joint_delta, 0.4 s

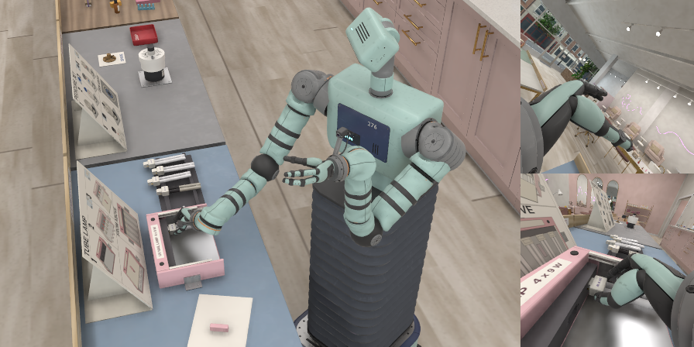R joints 32 11 -8 67 92 131 -88, 511 -388 36, 40 -45 -80, -60 -79 14, 14, tips 12 22 104, 13 59 105, 5 37 53. L joints 52 -5 8 125 22 -80 102, 525 112 566, 66 -74 12, -70 -67 -24, 81, tips 13 10 103, 18 -89 104, 3 -89 105. Torso joints 341. Base. Camera 1397 911 1514, -54 -55 -63, -70 71 -2

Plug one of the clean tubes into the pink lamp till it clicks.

R533507507431549444552486t505537481i506462480m500500500 L500501499491496508499500 B500500500
